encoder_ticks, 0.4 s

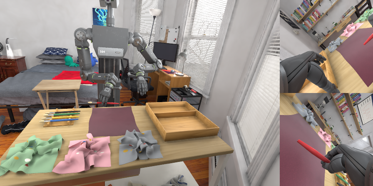R joints -6 -1 -41 106 -53 -79 49, 410 -58 61, 18 -29 -94, 94 -22 25, 0, tips 13 38 103, 20 43 105, 5 43 104, -8 36 47, -18 35 43. L joints -18 48 -29 141 -15 -65 59, 359 198 128, 26 0 -97, -97 0 -26, 81, tips 13 10 103, 18 -89 104, 3 -90 105, -11 -90 102, -24 -88 86. Torso joints 822. Base. Camera 1273 -71 499, -89 26 -37, 25 96 8
1981,2039,1583,3252,1445,1146,2610,0,13,38,103,20,43,105,5,43,104,-8,36,47,-18,35,43,1842,2594,1720,3649,1878,1307,2723,81,13,10,103,18,-89,104,3,-90,105,-11,-90,102,-24,-88,86,822,0,0,2048

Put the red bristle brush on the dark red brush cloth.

2018,1964,1546,3127,1389,1133,2671,0,15,49,99,18,37,102,4,39,101,-8,36,47,-18,34,43,1842,2594,1720,3649,1878,1308,2723,81,13,10,103,18,-89,104,3,-90,105,-11,-90,102,-24,-88,86,822,0,0,2048
